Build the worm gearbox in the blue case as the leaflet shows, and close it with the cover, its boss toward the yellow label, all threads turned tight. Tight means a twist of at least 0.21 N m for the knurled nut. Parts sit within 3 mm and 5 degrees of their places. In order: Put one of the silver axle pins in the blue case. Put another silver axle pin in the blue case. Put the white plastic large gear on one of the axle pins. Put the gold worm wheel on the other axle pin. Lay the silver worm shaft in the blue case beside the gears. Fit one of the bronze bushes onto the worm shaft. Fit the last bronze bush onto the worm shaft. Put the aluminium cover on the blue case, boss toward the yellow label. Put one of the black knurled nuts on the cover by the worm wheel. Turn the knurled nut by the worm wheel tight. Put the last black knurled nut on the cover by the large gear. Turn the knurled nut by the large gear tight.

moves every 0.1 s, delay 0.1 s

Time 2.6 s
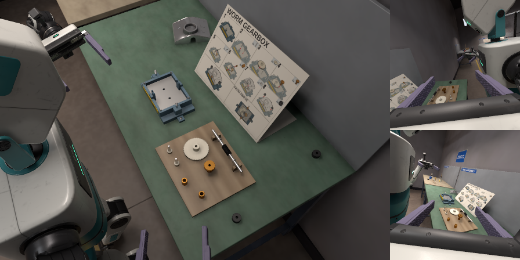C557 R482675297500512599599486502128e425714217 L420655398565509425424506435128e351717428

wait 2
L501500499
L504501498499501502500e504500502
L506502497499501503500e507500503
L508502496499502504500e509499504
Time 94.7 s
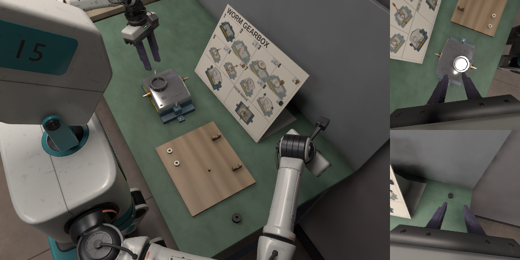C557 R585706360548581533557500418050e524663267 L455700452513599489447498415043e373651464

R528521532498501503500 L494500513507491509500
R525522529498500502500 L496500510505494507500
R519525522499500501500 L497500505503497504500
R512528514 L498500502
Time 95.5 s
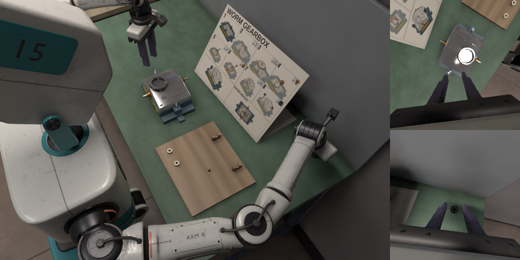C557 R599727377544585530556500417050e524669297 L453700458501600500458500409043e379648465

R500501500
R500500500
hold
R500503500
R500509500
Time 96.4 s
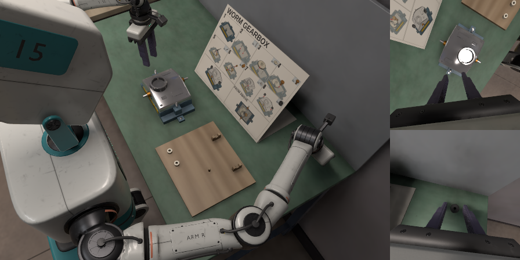C557 R599732377544585530556500417050e523672297 L453700458501600500458500409043e379648465

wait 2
R500500500500500500460
R500500500500500500460
R500500500500500500460
hold
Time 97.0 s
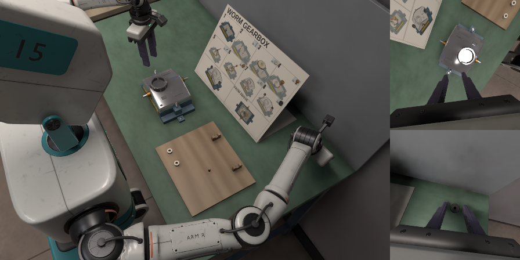C557 R599733377544585530556500417050e523673297 L453700458501600500458500409043e379648465

R500500500500500500460
R500500500500500500490
R500500500500500500490
R500500500500500500490
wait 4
R499491499 L500500500500487501500
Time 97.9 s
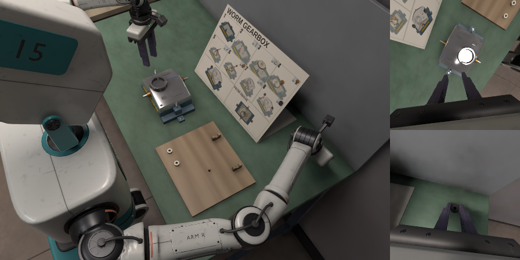C557 R599733377544585530556500417027e523673297 L453700458501600500458500409043e379648465

R497480498 L500500500500473501500
R491469496500499501500 L500500500500469500500
R482462495500497501500 L500500500500469499500e498497499
R470466491500494500500 L500500500500469500500
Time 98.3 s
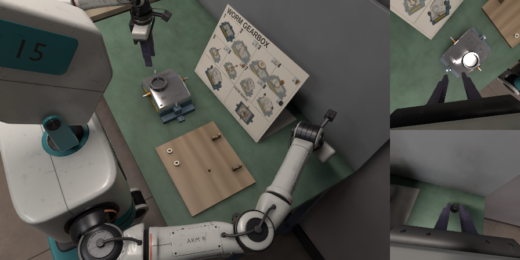C557 R596723375544585530557500418027e524670294 L453700458500600500494500400043e380648465

R459474488500491500500 L500500500500469500500
R452483487500489501500 L500500500500468500500
R448490488499488501500 L500500500500468500500
R446494491499488501500 L500500500500469500500
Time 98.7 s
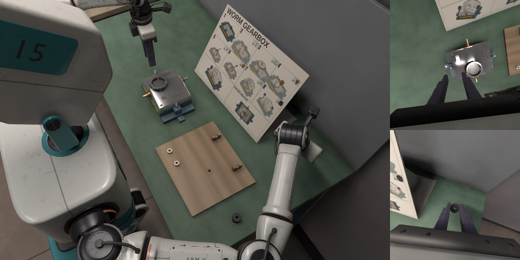C557 R578713370540584537568500427027e525666278 L453700458500600500542500409043e379647465

R445495495500488501500e496497475 L500500500500469500500
R445495500500488502500e497496483 L500500500500469500500
R445495505499488502500e499495493 L500500500500469500500
R446496511499488501500 L500500500500469500500
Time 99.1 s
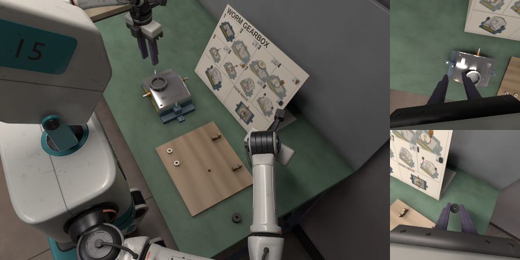C557 R554710369532584543580500440027e524665267 L453700458500600500579500439043e379647465

R447496517500489501500 L500500500500469500500
R448497523500490501500 L500500500500469500500e500495499
R451498528500490500500 L500500501500469500500
R455498531500490500500 L500500501500469500500
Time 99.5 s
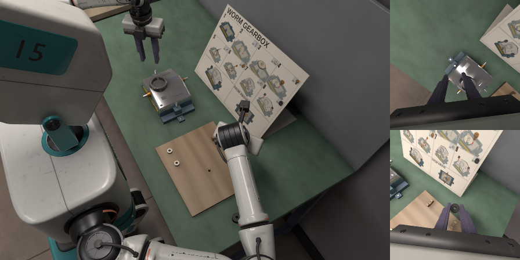C557 R531708377525585547589500454027e524664271 L453700458500600500598500482043e379646465

R457499534500491501500 L500500500500469500500
R458499536500491501500 L500500500500469500500
R459499536500491500500 L500500500500469500500
R459499536500492500500 L500500500500469500500
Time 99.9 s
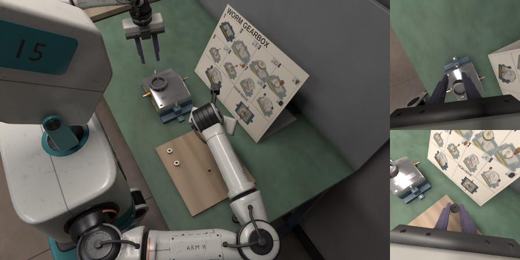C557 R511708392518585550594500467027e525664287 L453700458500600500595500530043e379646465

R459499536501492500500 L500500500500471500500
R458498536501492500500e490494541 L500500500500482500500
R458498535501492500500 Le500496499
R459499535500492500500
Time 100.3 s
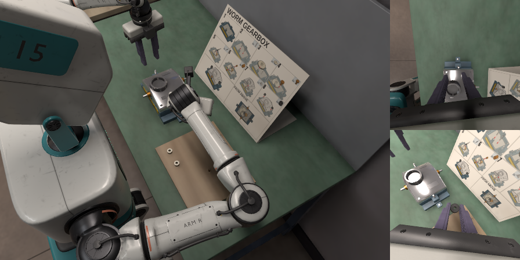C557 R493707408512585551598500478027e522662306 L453700458500600500580499560043e379647465

R462500533501492500500
R470506526501494500500
R480512517501496500500
R491512508
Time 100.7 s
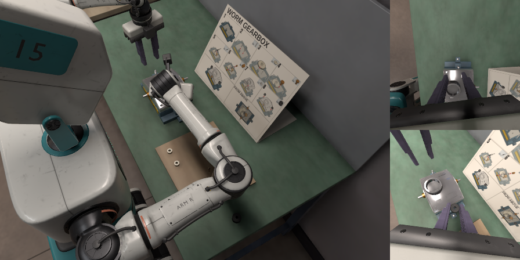C557 R478709421507585552599500488027e515661322 L453700458500600500580499560043e379645464

R497509502500499501500
R500505500
R501501500500500500500
hold
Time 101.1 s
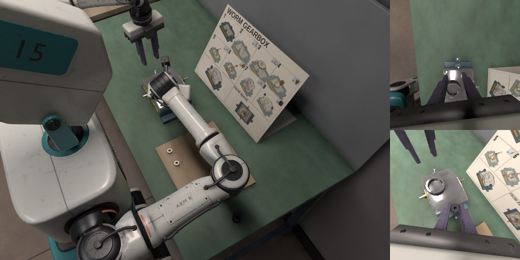C557 R477712423505585553599500490027e513664324 L453700458500600500580499560043e379645464

hold
R500504500
R500507500
R500507500
R500506500
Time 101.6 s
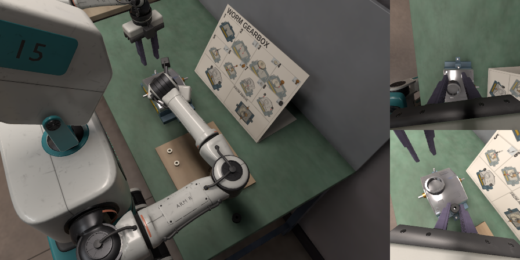C557 R477714423506585553599500489027e513664324 L453700458500600500580499560043e379645464

R500505500
R500504500
hold
hold
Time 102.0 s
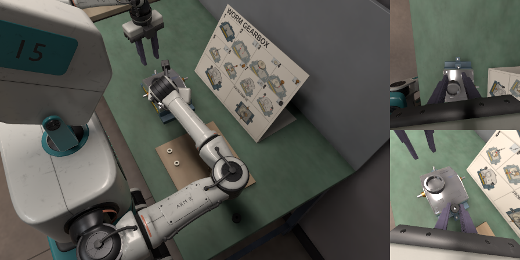C557 R476716423505585553599500489027e514666324 L453699458500600500580499560043e379645464

R501502500500500500513
hold
hold
hold
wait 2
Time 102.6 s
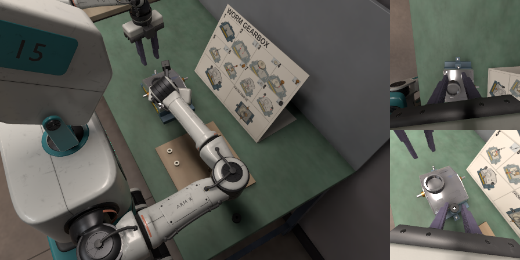C557 R477716423505585553599500489040e514666324 L453700458500600500580499560043e379645464

R499495498
R499488495
R504482487500501500500
R511480475500504500500
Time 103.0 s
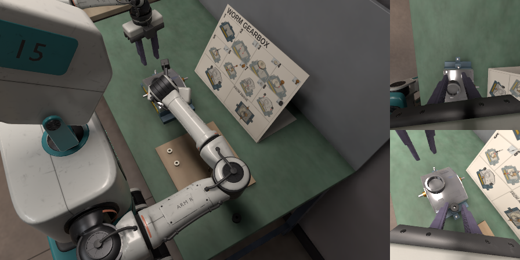C557 R477713421506585553599500489040e514665323 L453700458500600500580499560043e379645464

R519483465499508500500
R525490459499510501500
R529495456499511501500 L503500496
R530496454499511501500 L507501489500499500500
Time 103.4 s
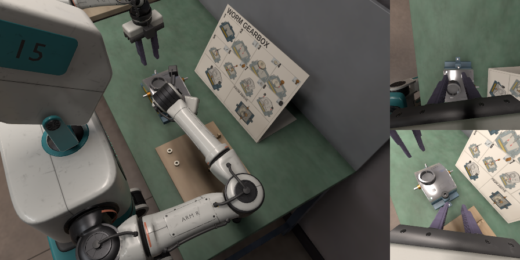C557 R486706405511585552597501477040e520661312 L453700458501600500580499560043e379645464

R530496454498511501500 L513501480
R530496454498512501500 L520501470500499500500
R531496455499512500500 L525502463
R531496454498511500500 L527503459500498500500
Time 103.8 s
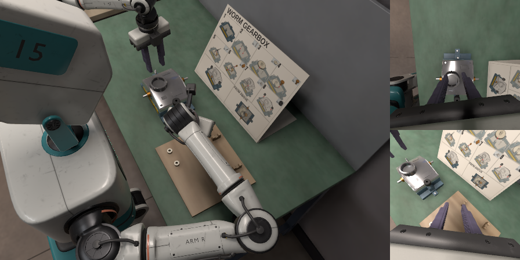C557 R499704385519585548592501461040e525661292 L460700447500600500579499561043e385643465

R530496454498511501500 L527503458
R530496454499512501500e495495451 L528503457499499500500
R529496454499512501500 L525507462499499500500
R529495455498511500500 L519515470
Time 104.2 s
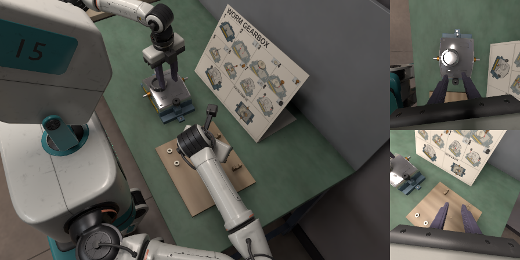C557 R512702364526586543584502445040e524660271 L472702428500600500578500563043e402637462

R529496455498511501500 L512521481500499499500
R530495455499511501500 L506522492
R529496454499511500500 L502519498
R529496455498511500500 L500514500499500500500
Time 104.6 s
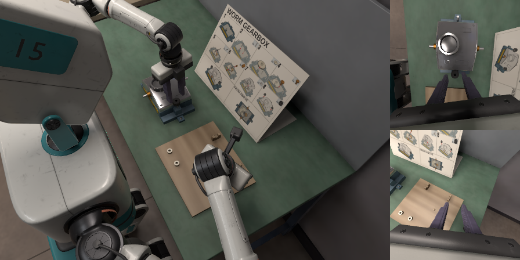C557 R526700344532587537573502432040e518660250 L476710421500600501577500564043e412637460

R529495455498512501500 L500511501
R529495454499512501500 L500510501
R529496454499511500500 L500507500e499499500
R529495454499511500500 L500503500
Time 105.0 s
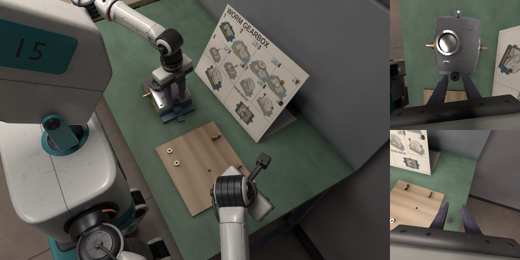C557 R538698324537588530560502420040e507660233 L476715421500600500577500564043e413640461

R529495454498512500500
R529496454498512501500
R527496457499511501500 L500500500
R524496461499509500500
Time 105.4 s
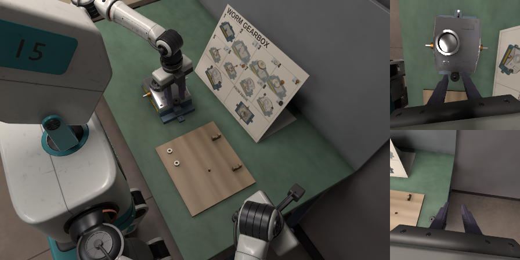C557 R551696304540589522546501411040e498659223 L476716421500600500577500564043e413639461

R521496467499508500500
R517497474499507500500
R511498483
R505499493500502499500
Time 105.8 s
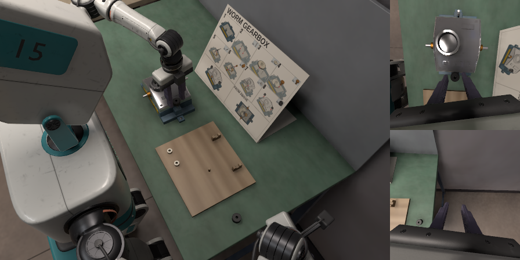C557 R560695290542589516536500407040e493659220 L476716421500600500577500564043e413639461

hold
hold
L500500500500500500460
L500500500500500500460
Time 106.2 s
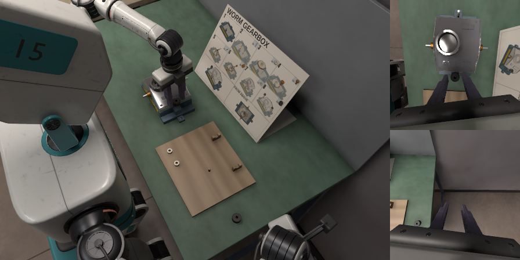C557 R560694289543589516534500406040e492659219 L476716421500600500577500564043e413639461

L500500500500500500460
L500500500500500500470
L500500500500504500500
L500500500500523500500
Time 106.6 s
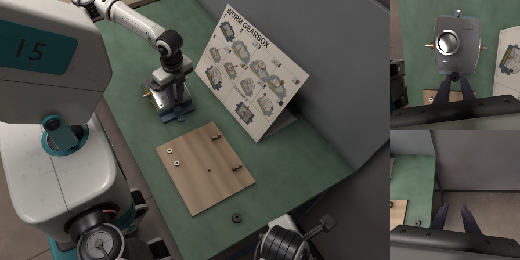C557 R560695289543589516535500406040e492659219 L476716421500600500578500563027e413639461

L500500500500543500500
L500500500500551500500
L500500500500553500500
L500500500500554500500e499503501
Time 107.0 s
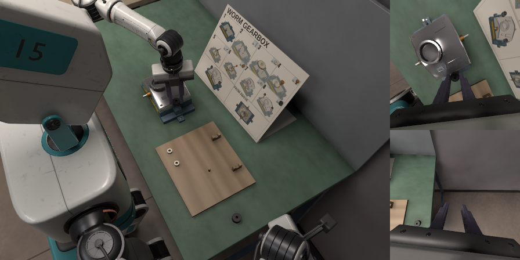C557 R560695289543589516535500406040e492659219 L476716421500600500600500505027e413641461

L500500500500554500500
L500500500500553500500
L500500500500553500500
L500500500500554500500e500502501
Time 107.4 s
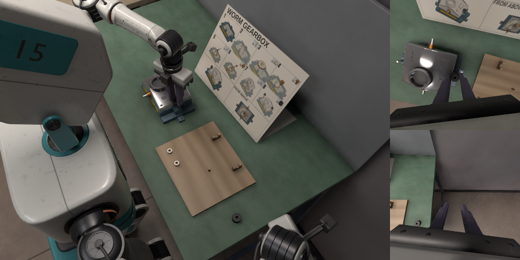C557 R560694289543589516535500406040e492659219 L476716421500600500571500430027e413643462

L500500500500554500500
L500500500500553500500
L500500500500553500500
L500500500500554500500e500502500
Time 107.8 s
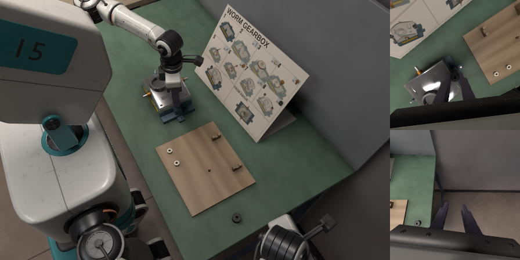C557 R560695289543589516535500406040e492659219 L476716421500600500497500400027e413645462

L500500500500554500500
L500500500500553500500
L500500500500553500500
L500500500500554500500e501502500
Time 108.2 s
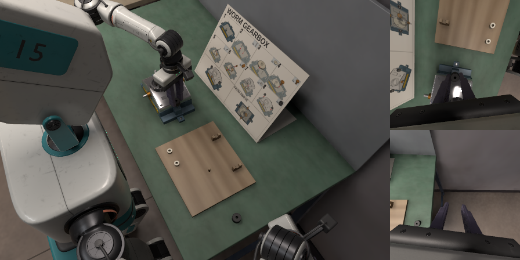C557 R560694289543589516535500406040e492659219 L476716421500600500425500434027e413647462

L500500500500554500500
L500500500500553500500
L500500500500553500500
L500500500500554500500e500500500
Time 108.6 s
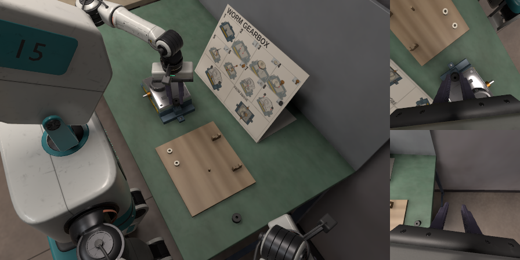C557 R560694289543589516535500406040e492659219 L476716421500600500400500510027e413648463

L500500500500554500500
L500500500500553500500
L500500500500553500500
L500500500500554500500
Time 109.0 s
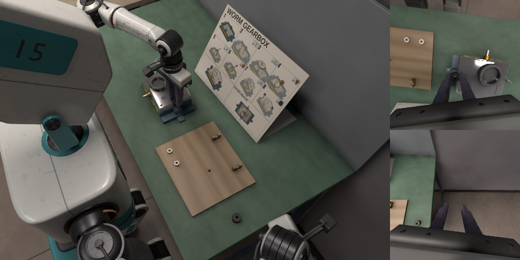C557 R560695289543589516535500406040e492659219 L476716421500600500439500579027e413649463

L500500500500554500500e500500500
L500500500500554499500
L500500500500550499510
L500500500500533500508
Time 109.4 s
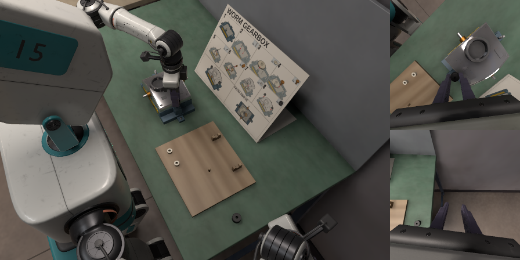C557 R560695289543589516535500406040e492659219 L476716421500600500517500599027e413651463

L500500500500515500511
L500500500500505500500
L500500500500497500500
L500500500500477500500
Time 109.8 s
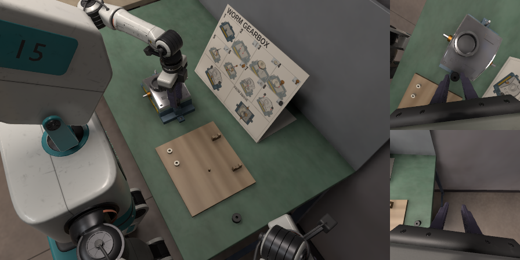C557 R560694289543589516535500406040e492659219 L476716421500600500538500593035e413652463

L500500500500457500500e501496499
L500500500500448500500
L500500500500446500500
L500500500500446500500e499496500
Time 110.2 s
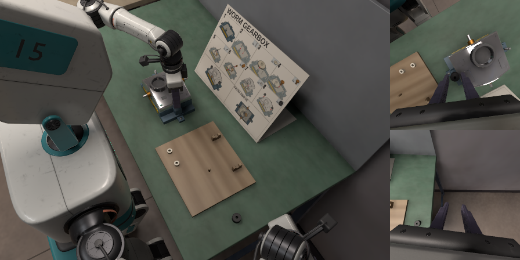C557 R560694289543589516535500406040e492659219 L476716421500600500474500597038e414650463

L500500500500446500500
L500500500500446500500
L500500500499445500500
L500500500499446500500e498495500
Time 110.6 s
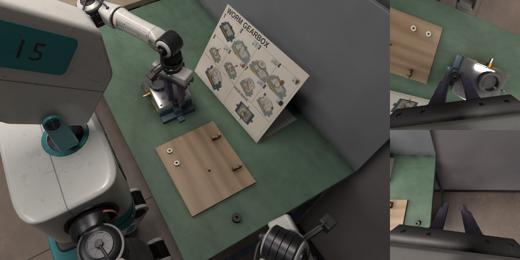C557 R560695289543589516535500406040e492659219 L476716421500600501411500546038e414649463

L500500500500446500500
L500500500500446500500
L500500500500446500500
L500500500500446500500e500495499
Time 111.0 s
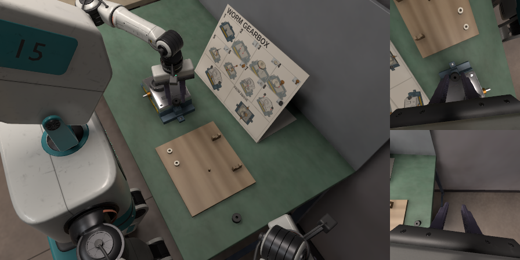C557 R560694289543589516535500406040e492659219 L476716421500600500406500466038e413648462

L500500499500446500500
L500500500500446500500
L500500500500446500500
L500500500500446500500e499494499
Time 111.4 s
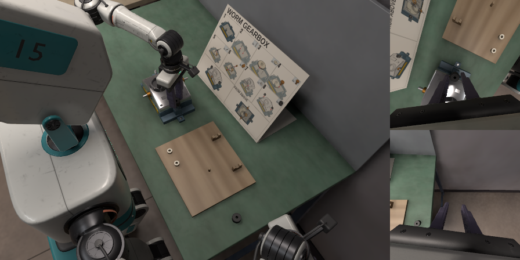C557 R560695289543589516535500406040e492659219 L476716421500600500462500408038e413646462

L500500500500446500500
L500499500500446500500
L500500500500446500500
L500500500501446500500e500494499
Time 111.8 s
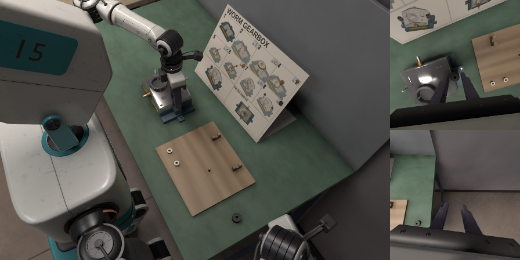C557 R560694289543589516535500406040e492659219 L476716421500600499543500410038e413645462

L500500500501446500500
L500500500500446500500
L500500500500446500500e499495499
L500500500500446500500
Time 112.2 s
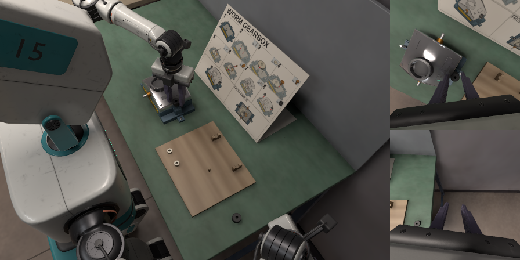C557 R560695289543589516535500406040e492659219 L476716421500600500596500471038e413643462

L500500500500446500500
L500500500500446500500e499494499
L500500500500450500463
L500500500500467500500
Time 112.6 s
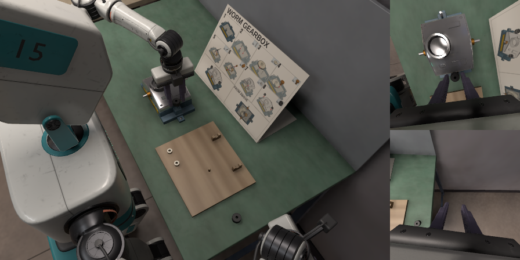C557 R560694289543589516535500406040e492659219 L476716421500600500587500550038e413640461

L500500500500486500500
hold
hold
hold
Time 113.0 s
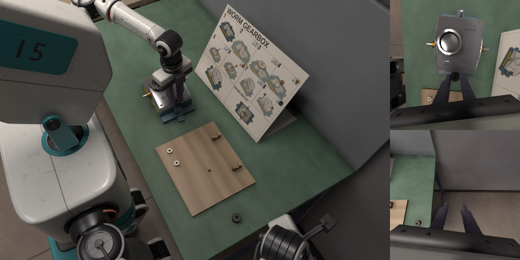C557 R560695289543589516535500406040e492659219 L476716421500600500574500567027e413640461

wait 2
L500500500500523500500
L500500500500546500500
L500500500500553500500e500503501
L500500500500554500500
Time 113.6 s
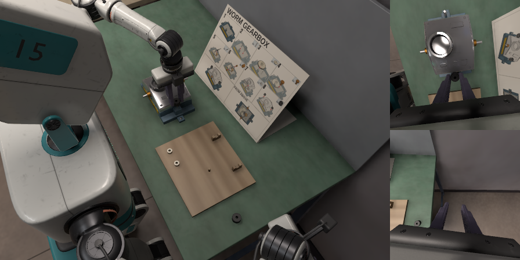C557 R560694289543589516535500406040e492659219 L476716421500600500593500538027e413641461

L500500500500554500500
L500500500500554500500
L500500500500554500500e500501500
L500500500500554500500
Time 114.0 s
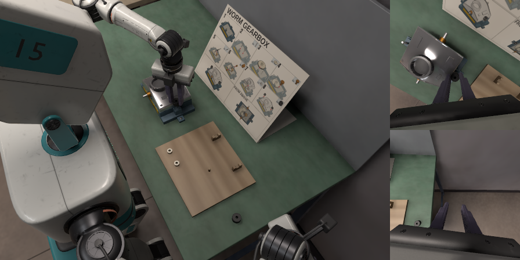C557 R560694289543589516535500406040e492659219 L476716421500600500591500458027e413643462

L500500500500554500500
L500500500500554500500
L500500500500554500500
L500500500500554500500
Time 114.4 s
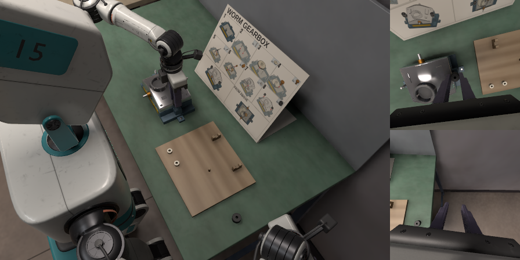C557 R560694289543589516535500406040e492659219 L476716421500600500530500405027e413645462

L500500500500554500500e501502500
L500500500500554500500
L500500500500554500500
L500500500500554500500e499502501
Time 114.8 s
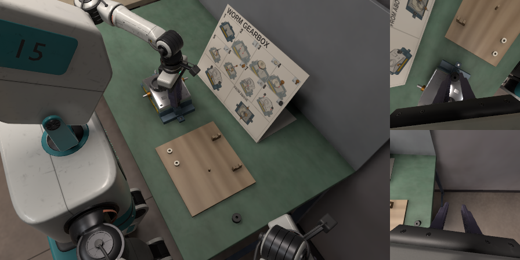C557 R560694289543589516535500406040e492659219 L476716421500600500450500413027e413646462

L500500500500554500500
L500500500500554500500
L500500500500554500500
L500500500500554500500e500501500
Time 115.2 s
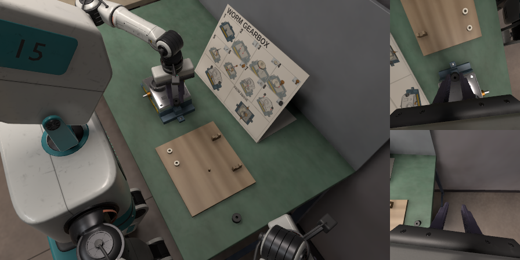C557 R560695289543589516535500406040e492659219 L476716421500600500402500478027e413648462

L500500500500554500500
L500500500500554500500
L500500500500554500500
L500500500500554500500e499501501
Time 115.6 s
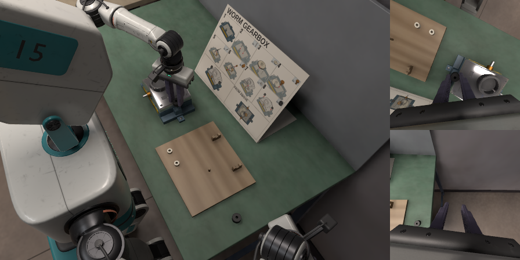C557 R560695289543589516535500406040e492659219 L476716421500600500418500557027e414649463

L500500500500554500500
L500500500500554500500
L500500500500554500500
L500500500500551500510
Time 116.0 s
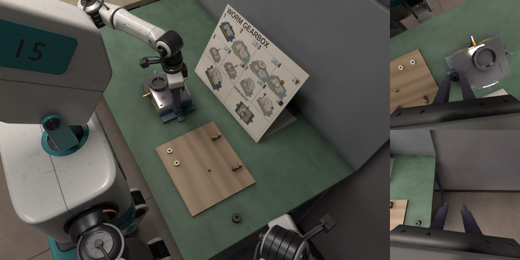C557 R560694289543589516535500406040e492659219 L476716421500600500487500599027e414651463

L500500500500534500508e499498500
L500500500500515500511
L500500500500505500500
hold
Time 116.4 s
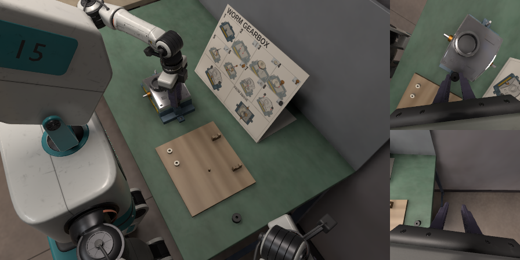C557 R560695289543589516534500406040e492659219 L476716421500600500538500592027e414651463

hold
L500500500500496500500
L500500500500476500500
L500500500500456500500
